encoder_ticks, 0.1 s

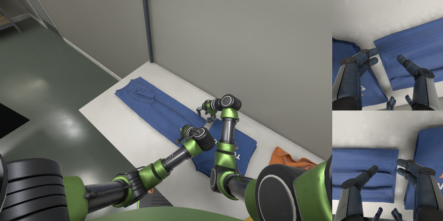R joints 13 6 104 40 -90 120, 534 -242 870, 4 6 -100, -57 -82 -7, 41, tips 0 -30 145, 12 28 146, -12 28 146. L joints -59 10 100 -46 -104 -105, 379 -110 870, 6 4 -100, 86 50 7, 41, tips 0 29 145, 12 -28 147, -12 -29 146. Torso joints 630. Base. Head 0 57. Camera 102 -2 1622, 54 0 -84, 0 -100 0
2193,2122,3232,2504,1018,3415,41,0,-30,145,12,28,146,-12,28,146,1374,2158,3185,1526,870,858,41,0,29,145,12,-28,147,-12,-29,146,630,0,0,2048,2048,2700

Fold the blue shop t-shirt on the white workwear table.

2206,2100,3193,2517,1063,3363,41,0,-30,145,12,28,146,-12,29,146,1360,2155,3123,1521,896,928,41,0,29,145,12,-29,147,-12,-29,146,630,0,0,2048,2048,2700
